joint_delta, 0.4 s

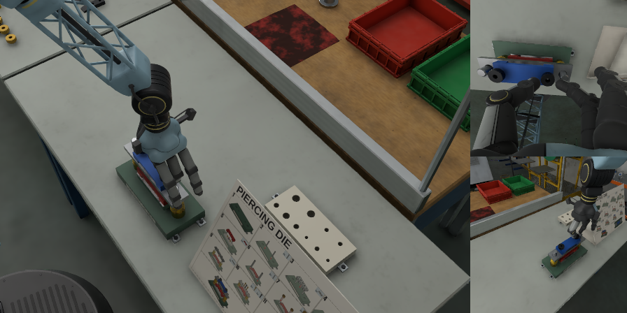R joints -7 24 -16 126 12 31 58, 567 -62 1035, 0 0 -100, 23 -97 0, 29, tips 0 -28 176, 30 94 176, 0 24 177, -30 94 176. Torso joints 606. Base. Camera 389 -820 2118, 26 54 -80, 90 -43 0

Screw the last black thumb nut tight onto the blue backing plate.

R470422469473455602540536t500482500i500527484m500520501r500527484 B500500500
